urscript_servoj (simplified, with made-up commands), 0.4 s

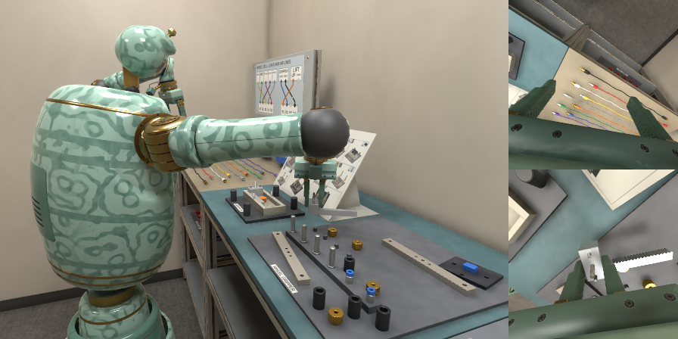R joints 118 64 -107 112 -116 102 -26, 469 -324 86, 0 0 -100, 65 -76 0, 27. L joints 156 69 -107 127 158 -123 101, 379 298 274, 21 0 -98, 0 100 0, 110. Torso joints 252. Base. Camera -214 -864 388, 63 74 -24, 76 -65 0
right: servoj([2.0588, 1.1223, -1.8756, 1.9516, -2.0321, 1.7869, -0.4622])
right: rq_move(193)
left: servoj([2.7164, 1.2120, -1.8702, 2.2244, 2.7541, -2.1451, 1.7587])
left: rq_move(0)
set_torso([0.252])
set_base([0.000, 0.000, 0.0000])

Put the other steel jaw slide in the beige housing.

right: servoj([2.0838, 1.1172, -1.8813, 2.0243, -2.0212, 1.7928, -0.6919])
right: rq_move(255)
left: servoj([2.7163, 1.2141, -1.8704, 2.2255, 2.7536, -2.1452, 1.7584])
